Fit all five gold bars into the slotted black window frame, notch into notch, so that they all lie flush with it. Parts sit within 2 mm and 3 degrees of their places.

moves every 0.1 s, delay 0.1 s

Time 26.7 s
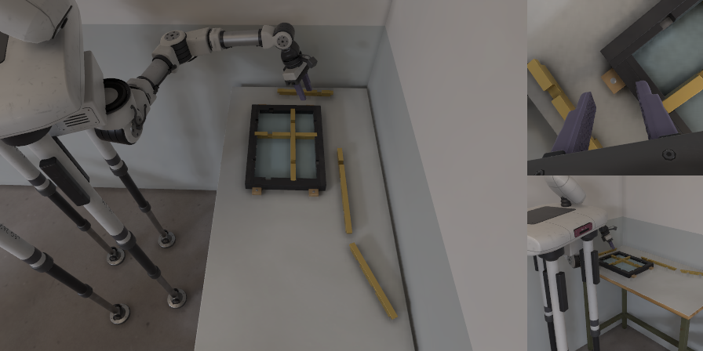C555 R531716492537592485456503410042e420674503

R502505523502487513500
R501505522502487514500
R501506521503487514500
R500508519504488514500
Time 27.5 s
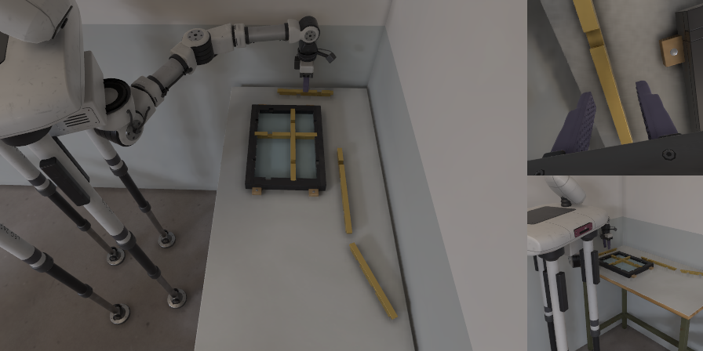C555 R532721509504600499491499400042e441668493

hold
R500500500501500500500
hold
R500500500
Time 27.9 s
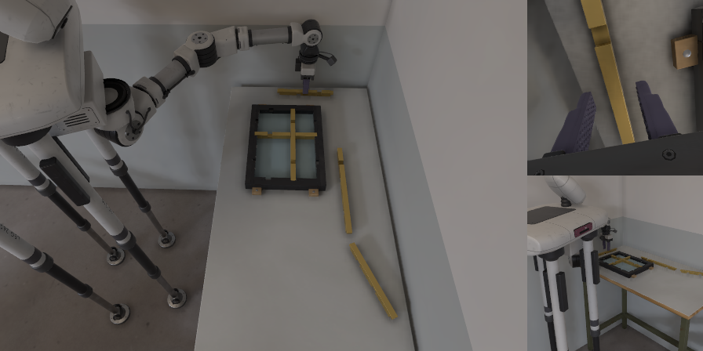C555 R532724510501600500494500400042e443669492

hold
hold
hold
R500500501
hold
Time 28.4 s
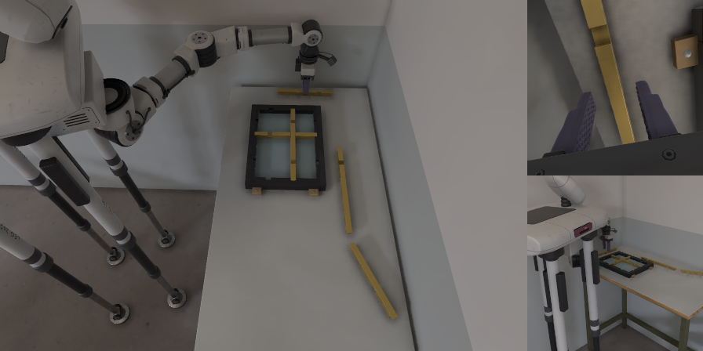C555 R532724510501600501494501400042e443669492

hold
hold
R501507499
R502515499
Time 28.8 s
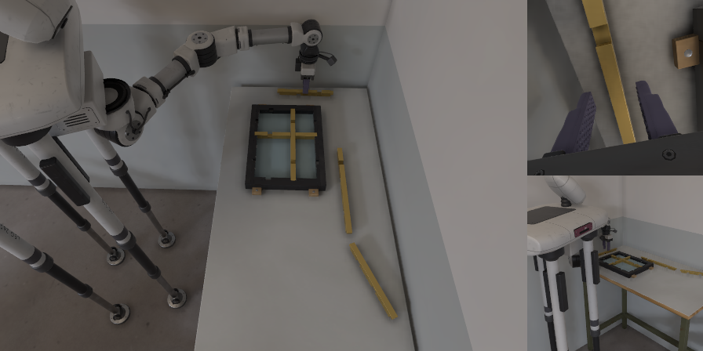C555 R532724510501600501494501400042e443669492

R502518500
R501516500
R500510500500500499500
hold
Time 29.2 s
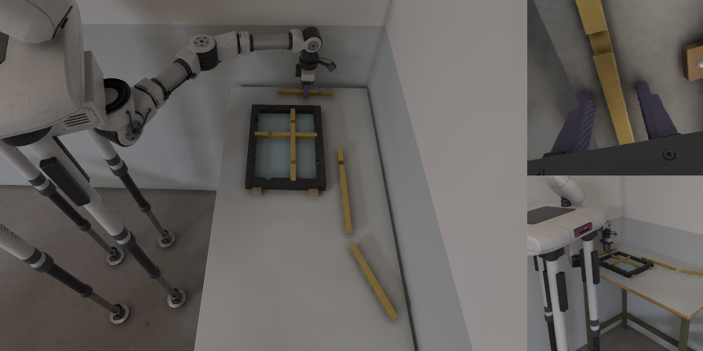C555 R533731510501600500494501400042e444672491

R500500500
R500499500500500500460
R500500500500500500460
R500500500500500500460
hold
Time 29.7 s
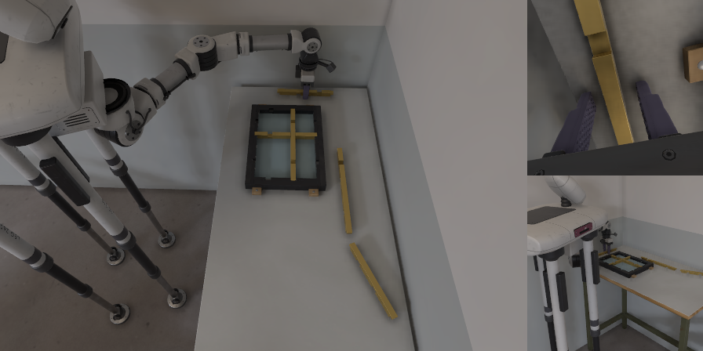C555 R533731510502600501494501400041e443672492

R500500500500500500466
hold
hold
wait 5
R500488500
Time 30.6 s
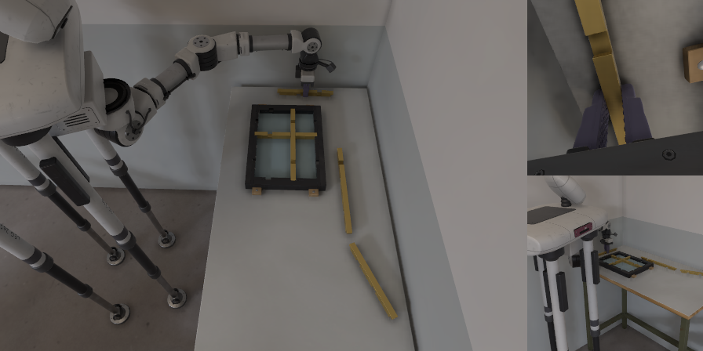C555 R533732510502600501494501400015e443672492

R500476498500501500500
R498471490500506500500
R495475482500512500500
R495482481500517500500
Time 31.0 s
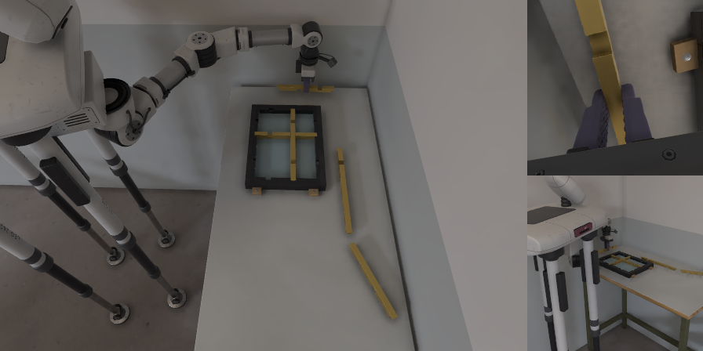C555 R532724508502600501490501400015e442668492

R495489482499519500500
R495494482499519501500
R495496482500519501500
R496497482500519500500
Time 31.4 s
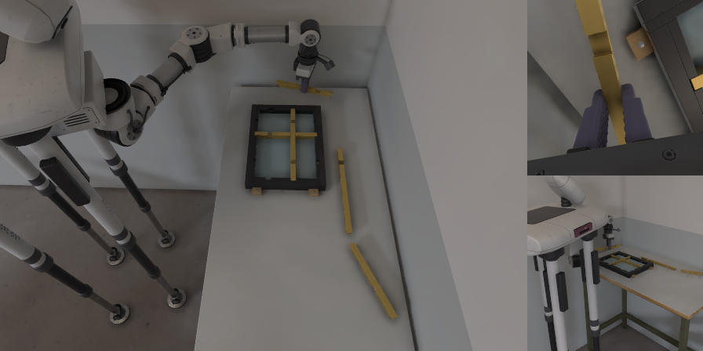C555 R530719501501600500465501406015e439666494

R496497483500519500500
R495498483499519500500
R495498482499519500500
R495499482500519500500
